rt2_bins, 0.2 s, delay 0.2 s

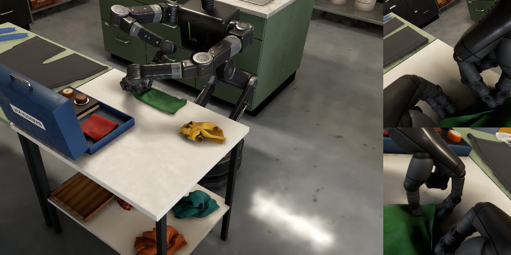R 442 -84 16, 19 12 -97, 65 -76 3, 0, tips 15 40 125, 22 46 124, 6 50 125, -10 43 56, -22 42 51. L 514 -95 17, -27 1 -96, 27 96 -7, 25, tips 16 -27 125, 24 -66 126, 7 -67 126, -10 -40 66, -22 -39 60. Base. Camera 1666 1048 1044, -65 -45 -61, -59 81 3

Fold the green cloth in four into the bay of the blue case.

0 128 128 128 128 128 128 255 128 128 128 128 128 128 128 128 128 128 128 128 128 128 128 129 130 128 128 128 128 233 128 126 128 128 131 128 128 131 128 128 128 128 128 128 128 128 128 128
